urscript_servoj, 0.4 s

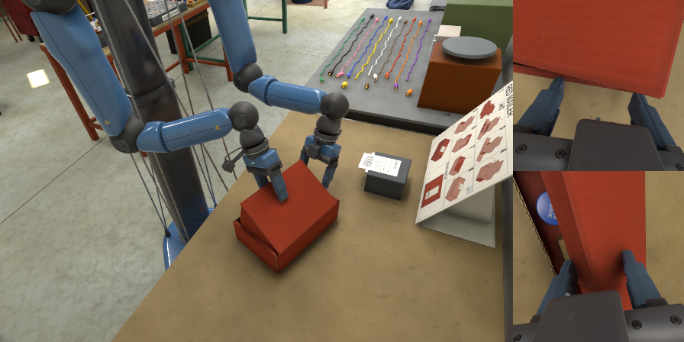R joints -38 -1 106 -17 -87 -50, 445 -10 135, 42 -4 -91, 90 -7 42, 57. L joints 1 6 91 22 -98 -92, 464 140 87, -2 -37 -93, -100 6 0, 80. Torso joints 787. Base. Camera 860 -445 763, -55 50 -67, 73 68 -9
servoj([-0.6612, -0.0111, 1.8476, -0.2885, -1.5137, -0.8674]) # right
rq_move(101) # right
servoj([0.0164, 0.0996, 1.5848, 0.3780, -1.7080, -1.6004]) # left
rq_move(39) # left
set_torso([0.787])
set_base([0.000, 0.000, 0.0000])

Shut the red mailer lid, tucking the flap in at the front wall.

servoj([-0.6353, 0.0137, 1.7665, -0.2322, -1.5125, -0.8820]) # right
rq_move(103) # right
servoj([0.0057, 0.0927, 1.5567, 0.3515, -1.6687, -1.6038]) # left
rq_move(38) # left
set_torso([0.786])
set_base([0.000, 0.000, -0.0001])
